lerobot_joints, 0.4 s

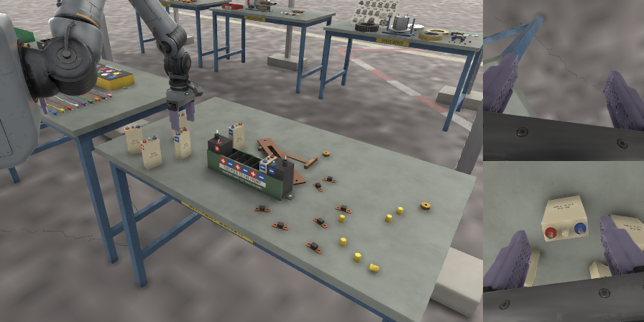R joints 140 19 130 121 21 19 100, 290 -545 142, 0 0 -100, -61 80 0, 76. L joints 45 -20 -23 66 6 -115 24, 578 -52 148, 0 0 -100, 0 100 0, 94. Torso joints 394. Base. Camera -808 -280 660, 78 -35 -52, -40 -91 1
{"right_j1.pos": 140.5, "right_j2.pos": 18.5, "right_j3.pos": 129.8, "right_j4.pos": 120.7, "right_j5.pos": 20.5, "right_j6.pos": 19.1, "right_j7.pos": 99.7, "right_grip.pos": 81, "left_j1.pos": 44.9, "left_j2.pos": -20.4, "left_j3.pos": -22.9, "left_j4.pos": 66.2, "left_j5.pos": 6.4, "left_j6.pos": -114.7, "left_j7.pos": 24.3, "left_grip.pos": 100, "t1.pos": 393.9, "forward.pos": 0.0, "left.pos": 0.0, "turn_left.pos": 0.0}

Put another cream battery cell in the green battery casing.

{"right_j1.pos": 139.8, "right_j2.pos": 18.1, "right_j3.pos": 131.6, "right_j4.pos": 120.3, "right_j5.pos": 20.0, "right_j6.pos": 18.8, "right_j7.pos": 102.3, "right_grip.pos": 81, "left_j1.pos": 44.9, "left_j2.pos": -20.4, "left_j3.pos": -22.9, "left_j4.pos": 66.2, "left_j5.pos": 6.4, "left_j6.pos": -114.7, "left_j7.pos": 24.3, "left_grip.pos": 100, "t1.pos": 393.6, "forward.pos": 0.1, "left.pos": -0.1, "turn_left.pos": 0.0}
